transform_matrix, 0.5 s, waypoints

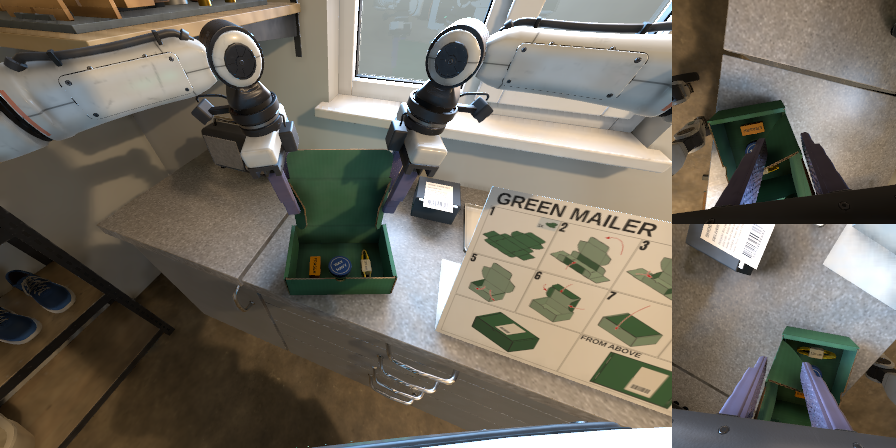R 516 -146 182, 13 14 -98, -99 7 -12, 48. L 530 50 182, 11 -16 -98, 99 -7 12, 48. Base. Head -5 47. Camera 149 -7 503, 68 -6 -73, -8 -100 0
right matrix: -0.048 -0.990 0.130 0.516 -0.988 0.066 0.143 -0.146 -0.150 -0.122 -0.981 0.182; gripper: 0.048
left matrix: 0.087 0.990 0.110 0.530 0.985 -0.069 -0.159 0.050 -0.150 0.122 -0.981 0.182; gripper: 0.048
base: 0.000 0.000 0.000
head: -0.082 0.820

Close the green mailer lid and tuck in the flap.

right matrix: -0.047 -0.990 0.132 0.521 -0.984 0.068 0.165 -0.122 -0.173 -0.122 -0.977 0.182; gripper: 0.010
left matrix: 0.085 0.991 0.107 0.531 0.981 -0.065 -0.181 0.027 -0.173 0.120 -0.978 0.182; gripper: 0.009
